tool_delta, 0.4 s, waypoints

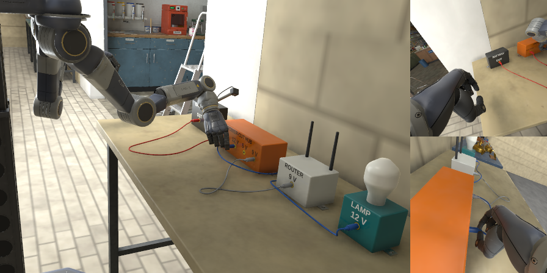R 104 467 1262, 29 96 2, 14 -2 -99, 0, tips 12 38 105, 19 55 108, 7 45 63, -10 43 56, -22 42 51. L -369 303 1584, 34 92 -20, -84 21 -50, 5, tips 18 -32 106, 18 -62 108, 6 -43 74, -10 -40 66, -21 -39 59. Base. Camera 499, 2 32 95, 100 -7 0

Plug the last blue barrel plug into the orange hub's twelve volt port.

R502500499501501498501t506507497i502490495m500500500r500500500l500500501 L500498501500500500501t500500500i500499500m500500500r500500500l500500500 B501500500
